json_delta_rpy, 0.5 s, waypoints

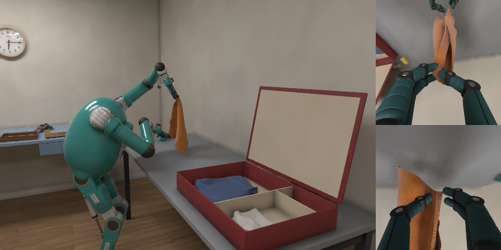R 414 208 145, 68 49 -55, -59 81 -1, 21, tips 0 -20 146, 12 17 147, -12 19 147. L 476 192 441, 47 -3 -88, -2 100 -4, 0, tips 0 7 143, 12 -7 144, -12 -8 145. Base. Camera 460 -1800 608, 5 98 -18, 100 -5 0

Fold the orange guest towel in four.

{"right": {"position": {"x": -4.9, "y": -1.8, "z": 1.1}, "rotation": {"roll": 0.5, "pitch": -0.9, "yaw": -6.2}, "grip": 0.35, "thumb": {"thumb_x": 0.0, "thumb_y": -11.2, "thumb_z": -0.3}, "index": {"index_x": 0.0, "index_y": 13.5, "index_z": -0.1}, "middle": {"middle_x": 0.0, "middle_y": 12.3, "middle_z": -0.1}}, "left": {"position": {"x": -0.3, "y": -0.4, "z": 0.2}, "thumb": {"thumb_x": 0.0, "thumb_y": -19.4, "thumb_z": -11.6}, "index": {"index_x": 0.0, "index_y": 15.4, "index_z": -7.0}, "middle": {"middle_x": 0.0, "middle_y": 17.3, "middle_z": -8.3}}, "base": {"forward": 0.1, "left": -0.1, "turn_left": 0.0}}
